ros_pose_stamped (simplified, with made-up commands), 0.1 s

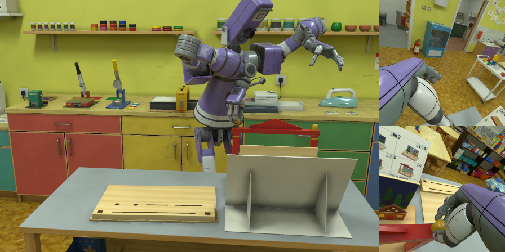R 402 -129 282, 1 1 -100, 57 -82 0, 16, tips 15 30 124, 24 60 125, 6 61 125, -10 43 55. L 477 245 513, 64 -40 -65, -53 -85 0, 96, tips 15 12 123, 21 -106 124, 4 -106 125, -13 -107 122. Base. Camera 1888 -828 704, -92 30 -27, 31 95 0
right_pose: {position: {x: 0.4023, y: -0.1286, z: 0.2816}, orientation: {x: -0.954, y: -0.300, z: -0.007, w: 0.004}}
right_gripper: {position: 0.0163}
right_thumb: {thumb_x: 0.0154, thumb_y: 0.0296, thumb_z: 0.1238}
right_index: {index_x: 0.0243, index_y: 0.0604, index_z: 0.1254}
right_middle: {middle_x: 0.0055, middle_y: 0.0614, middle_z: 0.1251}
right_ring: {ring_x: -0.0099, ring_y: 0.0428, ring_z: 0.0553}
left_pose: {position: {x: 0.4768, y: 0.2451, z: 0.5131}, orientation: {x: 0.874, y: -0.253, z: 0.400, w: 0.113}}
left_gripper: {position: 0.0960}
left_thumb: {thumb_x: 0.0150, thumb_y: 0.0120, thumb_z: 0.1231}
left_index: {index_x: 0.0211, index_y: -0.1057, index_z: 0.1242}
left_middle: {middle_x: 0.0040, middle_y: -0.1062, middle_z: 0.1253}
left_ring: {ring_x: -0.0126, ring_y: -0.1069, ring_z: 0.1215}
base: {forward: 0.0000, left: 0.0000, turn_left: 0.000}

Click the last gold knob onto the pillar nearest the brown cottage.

right_pose: {position: {x: 0.4023, y: -0.1286, z: 0.2776}, orientation: {x: -0.954, y: -0.300, z: -0.007, w: 0.004}}
right_gripper: {position: 0.0019}
right_thumb: {thumb_x: 0.0171, thumb_y: 0.0432, thumb_z: 0.1199}
right_index: {index_x: 0.0226, index_y: 0.0538, index_z: 0.1225}
right_middle: {middle_x: 0.0061, middle_y: 0.0548, middle_z: 0.1221}
right_ring: {ring_x: -0.0099, ring_y: 0.0429, ring_z: 0.0552}
